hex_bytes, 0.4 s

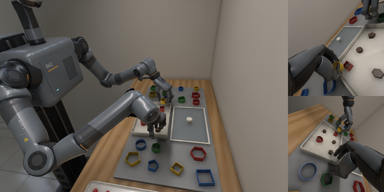R 7 521 538, 0 100 -1, 42 1 91, 47, tips 17 15 124, 26 79 125, 6 78 125, -13 40 66. L 71 528 798, 0 100 1, -85 0 53, 31, tips 17 -22 124, 26 -70 125, 6 -69 125, -14 -43 56. Base. Camera 606, -5 53 85, 100 9 0

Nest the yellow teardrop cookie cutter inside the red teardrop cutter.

7047378057F17F094783480080080080080080080080080080080080096F8468088027FDBA8D49800800800800800800800800800800800800800800800
